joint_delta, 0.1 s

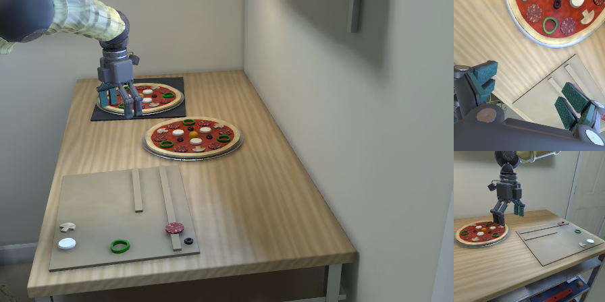R joints 124 21 66 109 118 71 44, 626 67 151, 1 0 -100, 54 -84 0, 112. Torso joints 565. Camera 685 -1385 715, 14 89 -44, 99 -16 -1

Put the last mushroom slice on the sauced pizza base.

R517521502541508500516501
